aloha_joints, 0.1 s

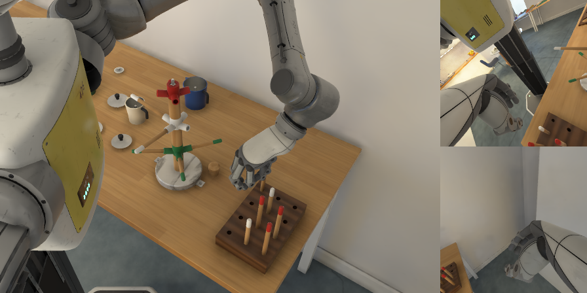R joints -28 86 30 111 -64 48 -159, 463 -400 489, 5 64 -77, 100 -9 0, 30, tips 15 28 134, 25 73 136, 7 74 135, -11 43 72. L joints 93 53 -95 121 132 -62 -89, 429 106 320, 0 0 -100, 91 42 0, 30, tips 15 -28 134, 26 -74 135, 7 -74 135, -11 -44 71. Torso joints 903. Base. Camera 331 -475 1026, 3 69 -72, 100 -1 3
[1.621, 0.931, -1.667, 2.103, 2.305, -1.074, -1.556, 0.29, 0.015, -0.028, 0.134, 0.026, -0.074, 0.135, 0.007, -0.074, 0.135, -0.011, -0.044, 0.071, -0.484, 1.495, 0.532, 1.936, -1.122, 0.840, -2.782, 0.29, 0.015, 0.028, 0.134, 0.025, 0.073, 0.136, 0.007, 0.074, 0.135, -0.011, 0.043, 0.072, 0.903, 0.000, 0.000, 0.000]

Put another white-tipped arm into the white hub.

[1.596, 0.915, -1.677, 2.091, 2.279, -1.061, -1.561, 0.29, 0.015, -0.028, 0.134, 0.026, -0.075, 0.135, 0.007, -0.074, 0.135, -0.011, -0.044, 0.071, -0.483, 1.496, 0.531, 1.935, -1.122, 0.839, -2.781, 0.29, 0.015, 0.028, 0.134, 0.025, 0.073, 0.136, 0.007, 0.074, 0.135, -0.011, 0.043, 0.072, 0.902, 0.000, 0.000, 0.000]
